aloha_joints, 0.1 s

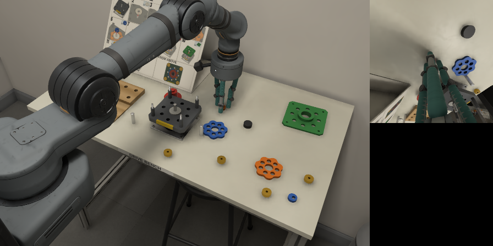R joints 13 -2 74 52 -17 64 -10, 698 -132 16, 0 0 -100, -32 -95 0, 29. Torso joints 844. Base. Camera -147 -461 781, 63 36 -69, 49 -87 0
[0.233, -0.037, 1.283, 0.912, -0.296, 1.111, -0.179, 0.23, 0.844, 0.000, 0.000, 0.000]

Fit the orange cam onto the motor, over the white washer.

[0.233, -0.037, 1.283, 0.911, -0.296, 1.111, -0.179, 0.12, 0.844, 0.000, 0.000, 0.000]
